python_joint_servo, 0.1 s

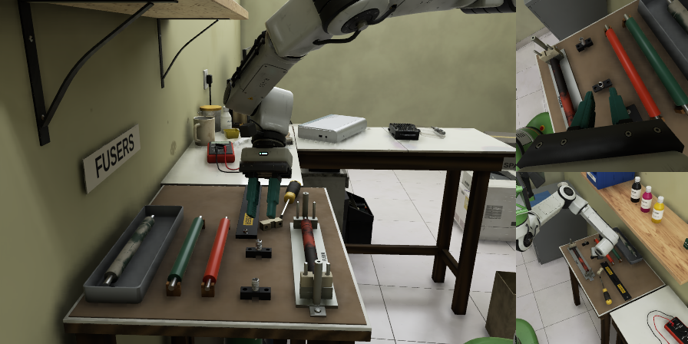R joints -43 87 123 100 -61 -89 37, 745 116 75, 6 58 -81, 97 -22 -8, 28. Torso joints 423. Base. Camera 698 876 398, 7 -95 -31, -100 -7 0
arm.servo_j([-0.749, 1.523, 2.148, 1.745, -1.058, -1.546, 0.654])
arm.gripper.move(0.028)
torso.move(0.423)
base.move(0.000, 0.000, 0.000)

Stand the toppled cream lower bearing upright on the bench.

arm.servo_j([-0.808, 1.544, 2.127, 1.813, -1.094, -1.390, 0.884])
torso.move(0.424)
